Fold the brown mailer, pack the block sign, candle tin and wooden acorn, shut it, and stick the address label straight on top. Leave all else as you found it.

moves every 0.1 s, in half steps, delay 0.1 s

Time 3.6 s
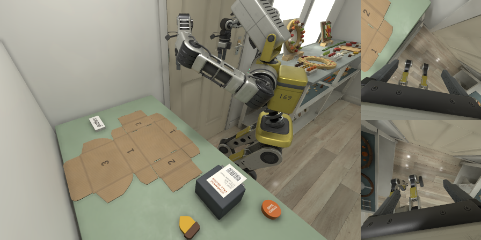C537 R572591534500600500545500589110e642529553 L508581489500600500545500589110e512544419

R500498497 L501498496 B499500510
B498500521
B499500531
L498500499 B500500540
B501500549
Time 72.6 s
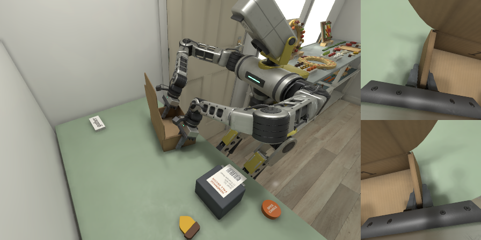C537 R480636443456588484465500594010e514565519 L500638388457589485465499594015e563567339

L498494496495498504500
R497502500 L497490498
L496490499
hold
hold
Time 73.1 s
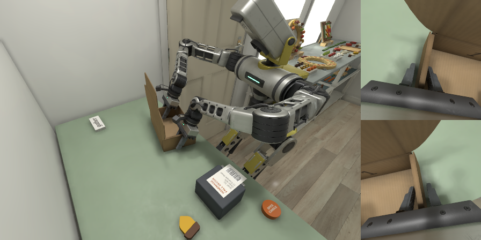C537 R480636442456588483464500593030e514565519 L500636387457589483464500593030e563566339

hold
hold
hold
L503502500
hold
L503500500
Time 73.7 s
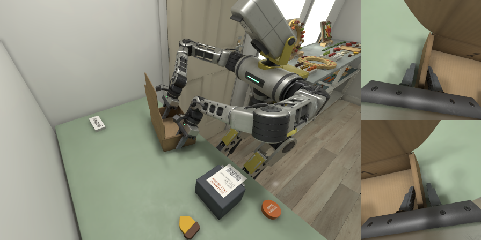C537 R480636442456588483464500593030e514565519 L500636387456588483464500593030e563566339

hold
R500500500
hold
R500500500500500500477 L500502500500500500477
hold
hold
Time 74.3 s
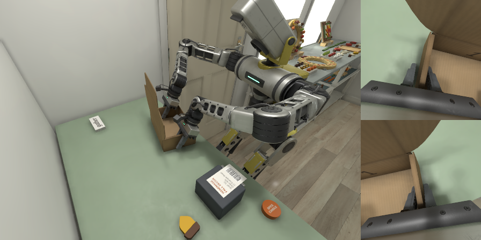C537 R480636442456588483464500593009e514565519 L500636387456588483464500593009e563566339

hold
R502500494 L500500497
R503500487500500500497 L501500488
R507500472500498500504 L505500474
R510500457 L509500459e525494471
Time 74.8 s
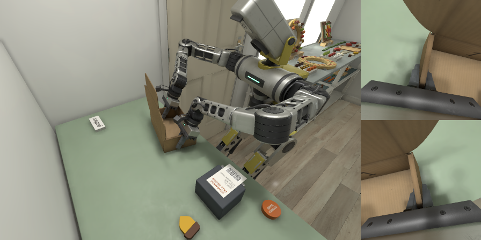C537 R480636439456588483464500593009e512565517 L501636384456588483464500593009e565566337

R511500443500496500500 L515500445500496500500e531494466
R510502432499494502500 L518500438500494500500e538492464
R509502426499490502500 L522502433500492500500
R508500425500488500500e486498436 L524500433500490500500
R507500429500488500500e490496439 L524500440500490500500
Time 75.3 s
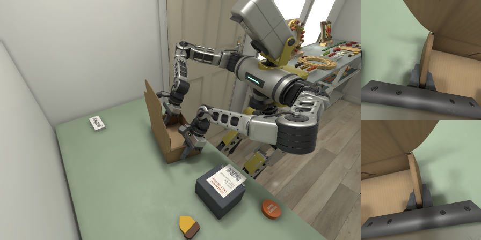C537 R483636421457588481459499591009e508565500 L506636367457588481459500591010e576565327

R505500438497488500500e494500449 L522500449500488500500
R501500453497488500500 L518500464498490499500
R499500469499490502500 L512500479498490499500
R498500483499492502500 L509500492500492500500
R499500492 L504500498500494500500
